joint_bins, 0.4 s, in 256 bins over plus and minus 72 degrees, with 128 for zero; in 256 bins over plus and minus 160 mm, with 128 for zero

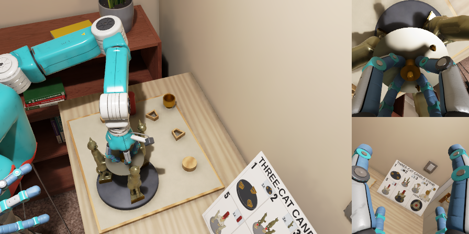R joints 60 68 -2 137 -109 62 -32, 404 -172 483, 74 67 -7, 63 -73 -25, 126, tips 0 -73 123, 72 0 123, 0 72 123, -72 0 123. L joints 92 58 -76 114 -81 86 22, 412 179 157, 3 0 -100, 61 -79 1, 25, tips 0 19 123, 19 0 123, 0 -19 123, -19 0 123. Torso joints 435. Base. Camera 674 -409 1024, -12 66 -74, 98 21 2

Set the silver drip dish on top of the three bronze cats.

128 128 128 128 128 128 128 255 128 128 128 128 128 128 128 128 128 128 128 128 131 129 130 127 131 131 127 96 128 140 128 140 128 128 128 116 128 117 128 128 128 128 128 128
